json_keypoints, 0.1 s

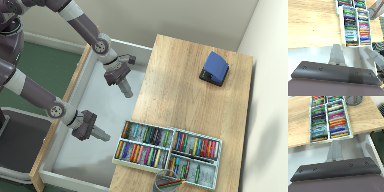R 619 -201 234, 79 2 -62, -1 -100 -4, 0. L 654 -13 265, 57 -33 -75, -27 -94 21, 0. Camera 825 -794 1490, -8 54 -84, 97 24 7
{"right": {"points": [524.6, -203.8, 308.1, 619.0, -191.2, 234.4, 618.8, -211.2, 233.5]}, "left": {"points": [585.1, 26.5, 355.0, 651.3, -22.7, 267.2, 656.7, -4.0, 263.1]}}

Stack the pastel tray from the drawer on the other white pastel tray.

{"right": {"points": [526.3, -177.0, 291.9, 619.3, -166.3, 216.2, 619.1, -186.3, 215.8]}, "left": {"points": [573.7, 30.1, 363.4, 633.4, -16.5, 269.8, 638.3, 2.6, 265.5]}}
